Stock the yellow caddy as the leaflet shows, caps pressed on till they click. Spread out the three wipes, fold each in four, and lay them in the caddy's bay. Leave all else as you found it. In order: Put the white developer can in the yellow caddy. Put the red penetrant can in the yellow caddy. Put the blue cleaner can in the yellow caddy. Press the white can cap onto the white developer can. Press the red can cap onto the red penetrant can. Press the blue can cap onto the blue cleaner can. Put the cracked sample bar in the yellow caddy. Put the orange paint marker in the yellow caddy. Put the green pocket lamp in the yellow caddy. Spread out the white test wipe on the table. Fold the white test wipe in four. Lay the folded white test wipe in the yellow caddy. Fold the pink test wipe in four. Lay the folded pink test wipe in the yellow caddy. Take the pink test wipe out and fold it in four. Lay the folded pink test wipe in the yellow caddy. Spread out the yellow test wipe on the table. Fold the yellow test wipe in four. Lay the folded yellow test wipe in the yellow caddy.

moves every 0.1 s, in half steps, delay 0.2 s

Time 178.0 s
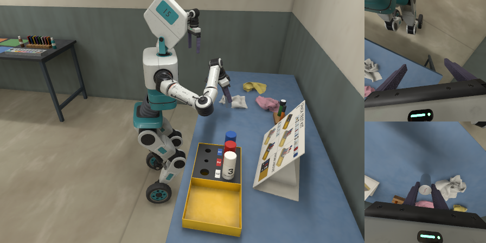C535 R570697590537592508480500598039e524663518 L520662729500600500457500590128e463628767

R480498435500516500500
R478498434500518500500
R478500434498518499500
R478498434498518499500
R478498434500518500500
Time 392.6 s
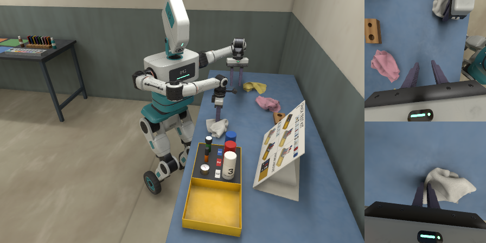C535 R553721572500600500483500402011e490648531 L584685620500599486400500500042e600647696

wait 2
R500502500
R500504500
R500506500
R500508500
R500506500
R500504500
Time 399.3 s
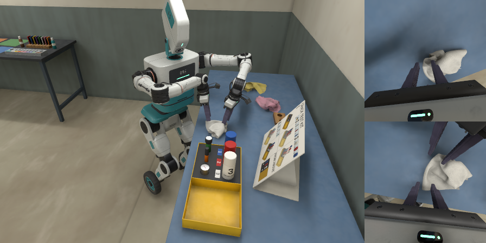C535 R539716571521598498488500401038e472645519 L563716561483598511445500417040e596645626

hold
hold
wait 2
R500502500
R499504502 L501502503500500500494
R496508502 L501504505
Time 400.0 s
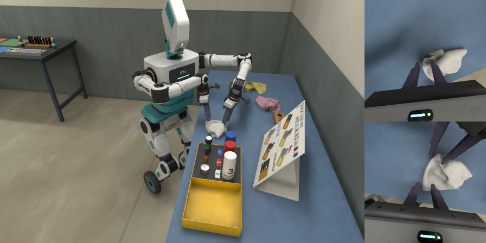C535 R539716571521598498488500401038e472645519 L563716561483598511444500417037e596645626

R496508502 L500506507
R497510501 L499506506
R499512502 L500508504
R499512502 L499512502
R499512502 L500514500500500500497
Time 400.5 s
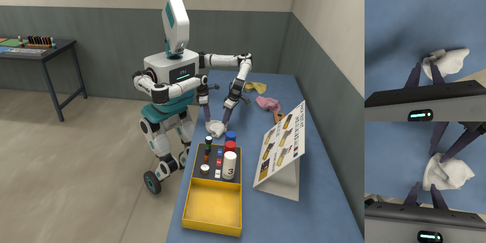C535 R538718571521598498488500401038e473646519 L563717563483598511444500417031e597646627

R500512500 L500514500e500500500
R500512500 L500514500500500500497e498496499
R500512500 L500512500500500500497e500502500
R500512500 L500512500
R500508500 L500510500
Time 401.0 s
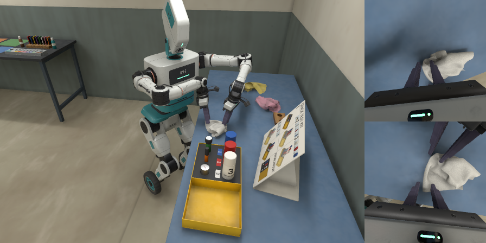C535 R538722572521598498488500401038e473648519 L563721563483598512444500417028e597646626

R500506500 L500508500
hold
hold
hold
R500504500500500500490 L500502500502500501494
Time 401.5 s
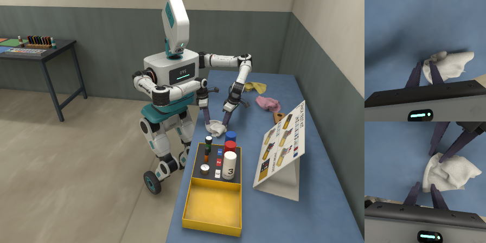C535 R538723572521598497488500401038e473648519 L563723563483598511444500417028e597647626

hold
hold
hold
hold
hold
hold
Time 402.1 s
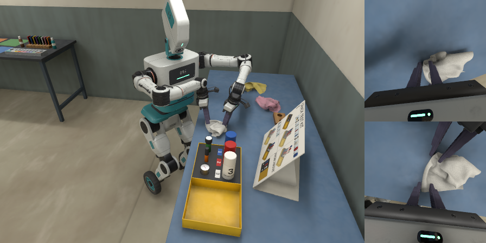C535 R538723572521598497488499401028e473648519 L563723563482598512444500417022e597647626

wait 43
R500504500502500501490 L502502501500500500492
hold
hold
L500502500
hold
hold
R498504499500500500491 L500502500500500500495
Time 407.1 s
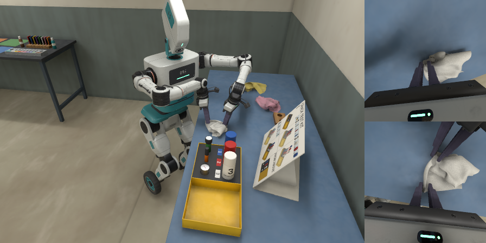C535 R538723572521598497488500401019e473648519 L563723563482598512444500417014e597647626

hold
hold
hold
R498504499502500501495 L500502500500500500495
R498504499502500501495 L500502500500500500495
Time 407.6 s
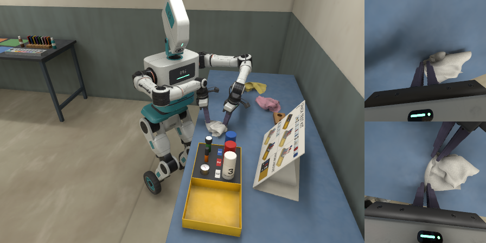C535 R538723572521598497488500401009e473648519 L563723563483598512444500417010e597647626

hold
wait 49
R498502499 L500498500500498500500
R498498496 L501496498501494498500
R497492494499502502500 L503490499501490498500
R497486494499504502500 L502486501498488499500
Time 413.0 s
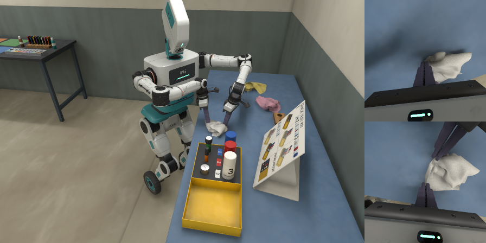C535 R538723571521598498488500401002e473648518 L563722563482598511445500416002e597647626

R498482492500504500500 L503484502498486499500
R499480490500504500500 L504482500498484499500
R496480491501504503500 L503480499500484500500
R496480491 L503480499500486500500
R497474489 L505474496499488497500
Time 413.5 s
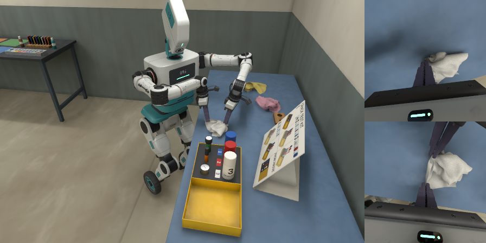C535 R537718569520598497485500401002e471646518 L563718563482598508456500410002e598644629

R500468488500502500500 L502468492499488497500
R497464489501502503500e492474502 L501464491501488498500
R497462489 L502462489501490498500
R497460489 L503460488498490499500
R498460487 L501460487498490499500
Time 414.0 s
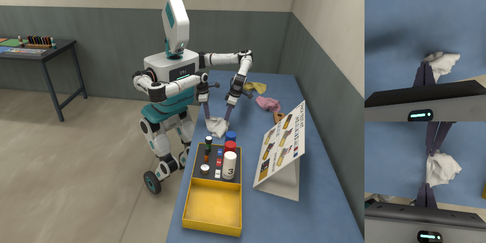C535 R537711567518598497483500401002e469642518 L564711562483598506466500406002e597641629

R498460487 L500460488501492498500
R497460489501500503500 L500460488501492498500
R497458489 L503460488499490497500
R499458490 L503460488499490497500
R497460489 L501460487498490499500
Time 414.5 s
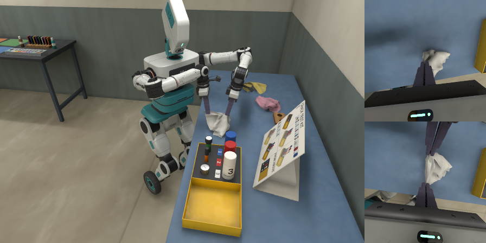C535 R536699563517598497483500401002e466636518 L564699558483598504476500403002e594635628

R497462489499500502500 L502460489500492500500
R497462489 L502460489501492498500
R497460489501500503500 L503460488499490497500
R497462489 L503464488499490497500
R499470490 L503470490499492497500
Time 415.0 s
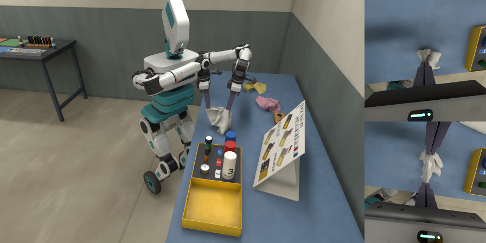C535 R536688560517599497483500401002e464632519 L564687555483599503484500401002e591630626

R497480494 L504480493
R498488496 L502488497
R498494499 L504494498501498498500
hold
L503502499
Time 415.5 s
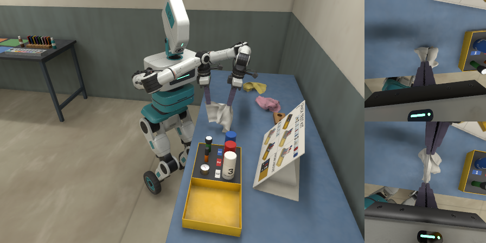C535 R536681558516599498483500401002e463630519 L564681553484599502489500401002e589627624

hold
hold
hold
hold
hold
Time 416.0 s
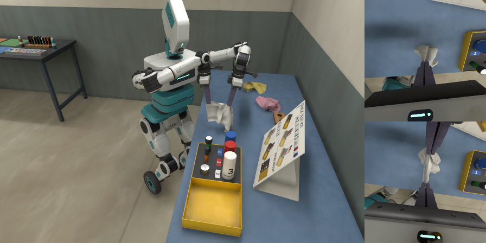C535 R536681558516599497483500401002e463630520 L564681553484599502490500401002e589627624

hold
hold
hold
hold
hold
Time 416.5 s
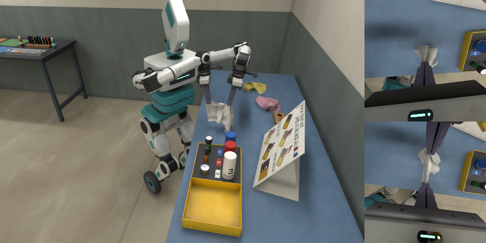C535 R536681558516599497483500401002e463630520 L564681553484599502490500401002e589627624

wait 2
R498502499
R496506495 L502504497
R496508491 L501508491
R496512484 L500512484498502499500
R494516478 L499516478
R495518474 L499518474500502500500
R493518473 L498520471
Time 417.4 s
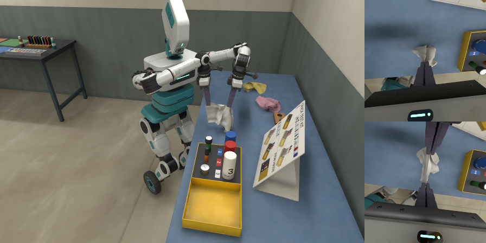C535 R535683555516599497483500401002e462632518 L563683550484599502489500401002e588628622

R493520473 L497520470499502497500
R493520473e485506494 L497520473499504497500
R496520479499500502500 L499520478
R497520489 L501522487
R499524502 L503524499
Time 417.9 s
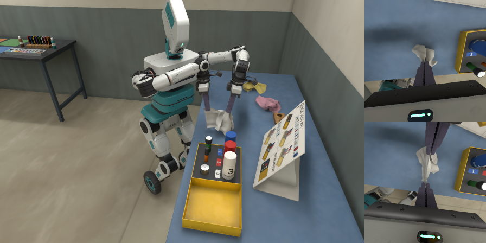C535 R534688548516599497483500401002e458634516 L562688543484599503487500401002e584631615

R501526510 L505526512
R502528517 L508526518
R503528523 L507526520
R503526523 L506526522
R503526523 L507526523
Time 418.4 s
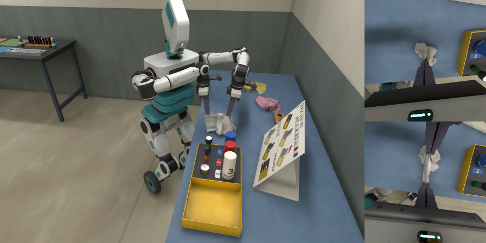C535 R535694551516599497483500401002e459637516 L562694546484599502487500401002e587634618

R502528524 L507528523500502500500
R502528524 L506528525
R502526524 L506526525
R503524527 L506524525
R503524527 L506524525
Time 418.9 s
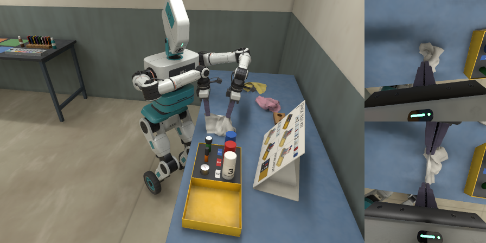C535 R536701557516599497483500401002e463639516 L564701552484599502486500401002e592636624

R504524525 L507522527e514498524
R503524527 L507522527e514500524
R503524527 L507522527
R503524527 L505524526
R503524527 L506524525
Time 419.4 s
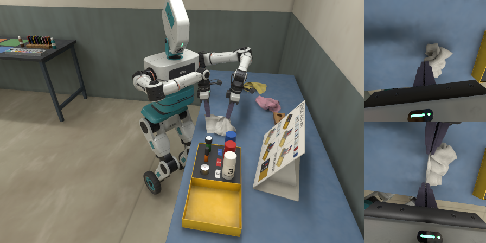C535 R537707564516599497483500401002e468641518 L565707559484599502486500401002e596638630

R503524527 L508524526
R503524527 L508524526
R503522527 L505524526
R502522529 L505522526
R503522527 L507522527
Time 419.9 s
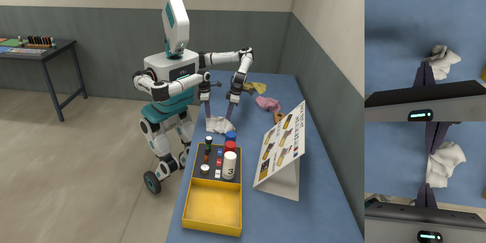C535 R538713571516599497483500401002e474643520 L566713566484599502486500401002e600640636

R503522527 L507520527
R503518527 L506518525
R503516527 L506514525
R503514527 L506512525
R503512527 L505512526
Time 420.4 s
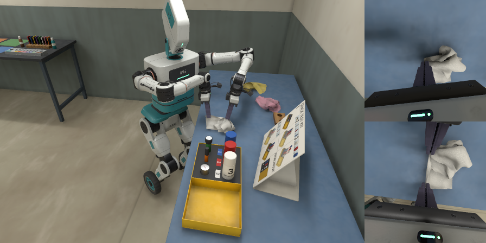C535 R540717577516599497483500401002e480645523 L567717573484599502486500401002e602642642

R503512527 L505512526
R501512526 L506512525
R502510524e516500512 L506510522
R501510522e513496510 L507510520
R501508514 L505508515
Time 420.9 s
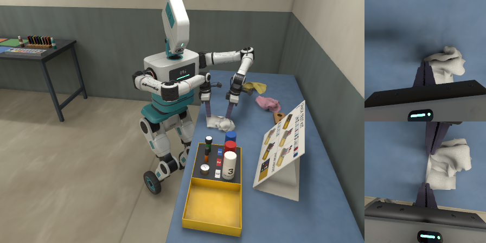C535 R540720584516599497483500401002e484646526 L568720579484599502486500401002e604643647

R499504509 L503506511
R499502506
hold
hold
hold
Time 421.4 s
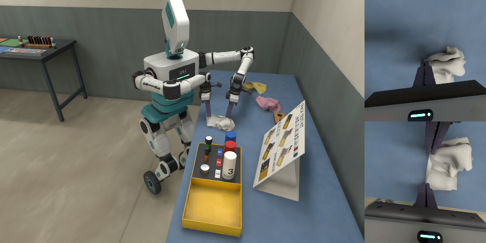C535 R541721586516599497483500401002e486645528 L569721581484599502486500401003e605644650

R499502502502500501534 L502504501501500498533
hold
R499502502500500500500
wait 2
R500500500 L499502502
hold
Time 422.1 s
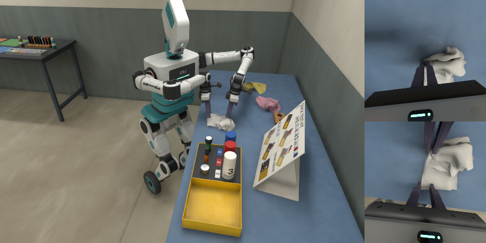C535 R541721586516599497483500402036e486646528 L569721581485599502486500401030e605644650

hold
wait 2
R500496500 L500496500
R500488500 L500490500
R500480500 L500480500
R500474500 L500474500
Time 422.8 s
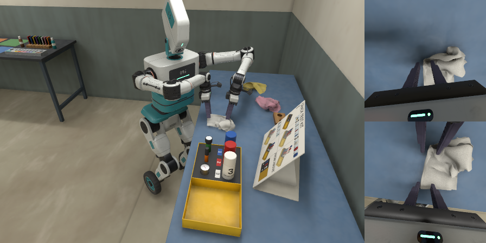C535 R541720586516599497483500401036e486645528 L569720581485599502486500401036e605643650

R500470500 L500470500
R499470497 L501468498
R495476488 L502472497501504503500
R495480481500500500504 L504474493501508503504
R490488473 L507478488502514501500
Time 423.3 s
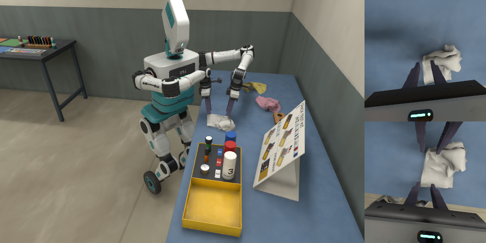C535 R540712585516599497483500402036e484641527 L569712581484599502485500401036e604640650

R486492464500500500506 L509482484502516501507
R485496459 L510484483501518503500
R485496459500500500503 L510484483501518503509
R485496459 L510484483499518502500
R485496459498500499500 L511484485499518502503
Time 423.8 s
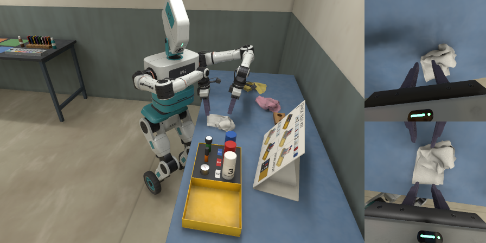C535 R537710576516599497483500401045e476641522 L572707577483598506470500405045e603639646

R486496460 L511484485501518503500
R486496460500500500505 L510484483502518501500
R487496462 L509486484502516501500
R489498468 L507488488501514503500
R493498480498500499500 L505492491499510502500
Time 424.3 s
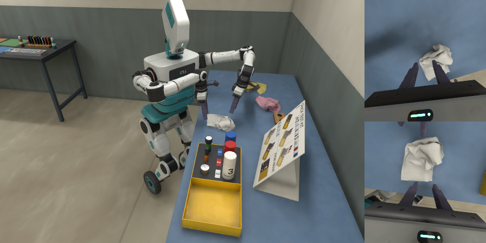C535 R533709564517599497483500401050e466642516 L575702573482598510455500411048e601639640

R495498488 L505496496500504500503
L504498498
hold
R500500500
L500500500500502500503
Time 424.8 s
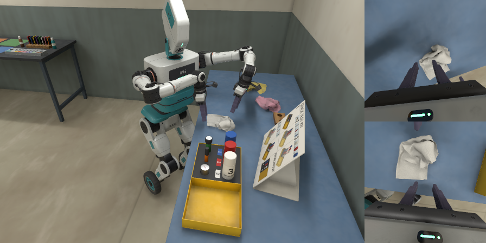C535 R532709561517598497483500401050e463643515 L576701571482598511451500413048e600639638

hold
hold
R497500494502504501500
R493498484503510502500
R488498472506518506500
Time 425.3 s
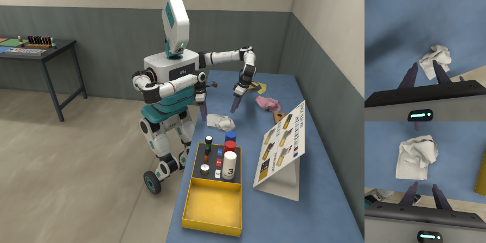C535 R532709561517599497482500402050e462643515 L576701571482598511450500414051e600639638

R483496465507522508497
R480496458506526510500
R479496453506530510500 L498500499498498499497
R479494453507532511500 L496500500499498497497
R480494456508530510500e475498495 L490502497499496497500
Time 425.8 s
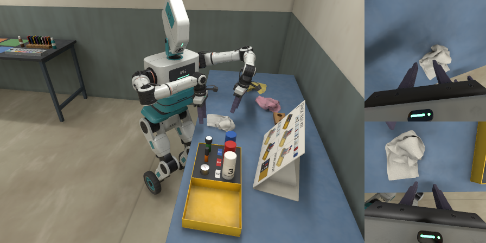C535 R527708551509600500460503408047e456644513 L576701571482598510450500413051e600639638

R478496455508530510500e473494496 L483504493499492497500
R478496455507530511500e479498497 L477504491498490496491e495488497
R480494456506530510500 L475504492497490494500
R480494456506530510497 L473504491497488494495
R481494454507528511500 L472504488497488494500
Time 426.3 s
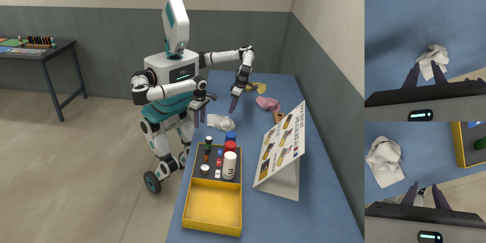C535 R521706538500600506435505424047e450643512 L571702570485599507457500410040e599636637

R480496456508528510500 L470506487497488494496
R480496456507530511496 L469508489497488494500
R480494456507530511500 L471508490497488494500
R482494459507528508500 L469510489499488495500
R485496466505524507500 L467512490498488496497
